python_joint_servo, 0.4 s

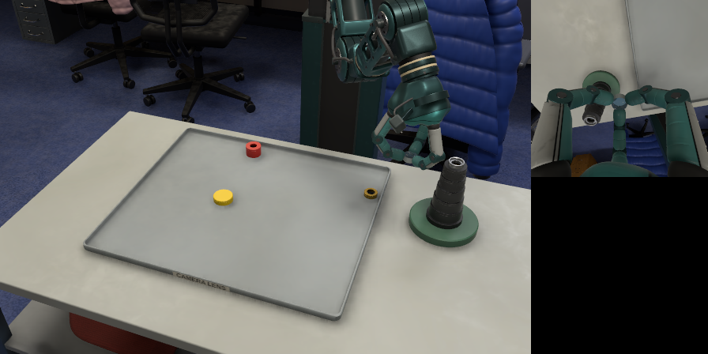R joints -28 38 98 11 -98 168, 521 259 177, 0 0 -100, -70 -72 0, 18, tips 0 -18 136, 16 9 136, -14 8 136. Torso joints 733. Base. Camera 1368 308 755, -75 -28 -60, -34 94 -1
arm.servo_j([-0.489, 0.670, 1.718, 0.198, -1.713, 2.924])
arm.gripper.move(0.018)
arm.move_thumb(0.000, -0.018, 0.136)
arm.move_index(0.016, 0.009, 0.136)
arm.move_middle(-0.014, 0.008, 0.136)
torso.move(0.733)
base.move(0.000, 0.000, 0.000)

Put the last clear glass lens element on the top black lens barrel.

arm.servo_j([-0.659, 0.682, 1.722, 0.206, -1.732, 2.919])
arm.gripper.move(0.004)
arm.move_thumb(0.000, -0.016, 0.135)
arm.move_index(0.012, 0.007, 0.134)
arm.move_middle(-0.012, 0.007, 0.134)
